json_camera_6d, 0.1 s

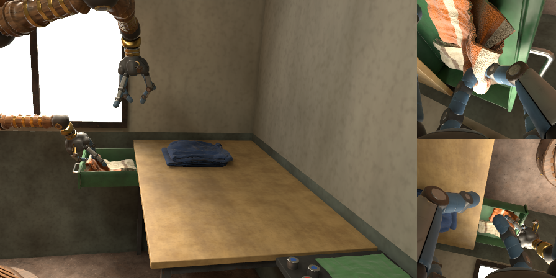R -299 -165 1622, 2 93 36, -93 -12 36, 35, tips 0 -27 179, 144 0 160, 0 27 179, -145 0 159. L -632 106 2073, 27 68 68, -49 71 -50, 2, tips 0 5 178, 116 0 177, 12 -16 178, -115 0 177. Base. Camera 1484, 7 -96 -26
{"right": {"position": [-0.299, -0.165, 1.622], "rotation": [-0.379, 0.342, -0.860, -0.925, -0.122, 0.359], "gripper": 0.035, "thumb": [0.000, -0.027, 0.179], "index": [0.144, 0.000, 0.160], "middle": [0.000, 0.027, 0.179], "ring": [-0.145, 0.000, 0.159]}, "left": {"position": [-0.632, 0.106, 2.073], "rotation": [0.825, 0.200, -0.529, -0.495, 0.707, -0.505], "gripper": 0.002, "thumb": [0.000, 0.005, 0.178], "index": [0.116, 0.000, 0.177], "middle": [0.012, -0.016, 0.178], "ring": [-0.115, 0.000, 0.177]}, "base": [0.000, 0.000, 0.000]}

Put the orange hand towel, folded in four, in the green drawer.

{"right": {"position": [-0.299, -0.165, 1.622], "rotation": [-0.379, 0.342, -0.860, -0.925, -0.121, 0.359], "gripper": 0.035, "thumb": [0.000, -0.028, 0.179], "index": [0.147, 0.000, 0.156], "middle": [0.000, 0.027, 0.179], "ring": [-0.146, 0.000, 0.158]}, "left": {"position": [-0.638, 0.109, 2.072], "rotation": [0.835, 0.196, -0.515, -0.478, 0.722, -0.500], "gripper": 0.000, "thumb": [0.000, -0.007, 0.170], "index": [0.115, 0.000, 0.177], "middle": [0.000, 0.003, 0.167], "ring": [-0.115, 0.000, 0.177]}, "base": [0.000, 0.000, 0.000]}
